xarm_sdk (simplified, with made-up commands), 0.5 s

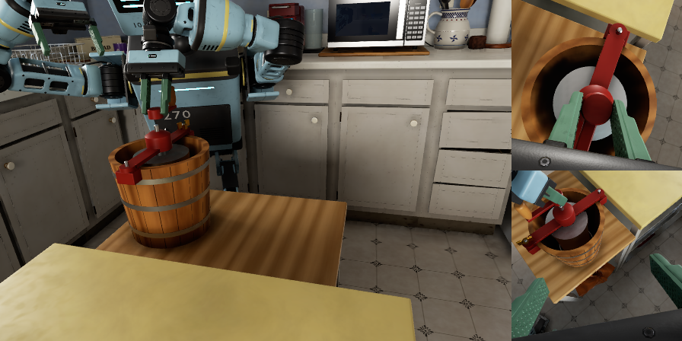R 438 -221 414, 55 33 -77, 63 -77 11, 110. L 574 -34 293, 42 -12 -90, -24 -97 1, 31. Base. Camera 1367 116 477, -91 7 -40, 10 99 -5
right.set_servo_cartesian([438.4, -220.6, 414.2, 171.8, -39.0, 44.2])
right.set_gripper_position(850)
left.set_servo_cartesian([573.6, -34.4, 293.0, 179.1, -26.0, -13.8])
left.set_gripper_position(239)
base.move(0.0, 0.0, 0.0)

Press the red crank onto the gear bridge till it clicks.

right.set_servo_cartesian([438.6, -220.0, 414.2, 171.8, -39.0, 44.2])
left.set_servo_cartesian([572.2, -37.2, 278.9, 178.9, -25.9, -13.8])
left.set_gripper_position(0)
base.move(0.0, 0.2, 0.0)
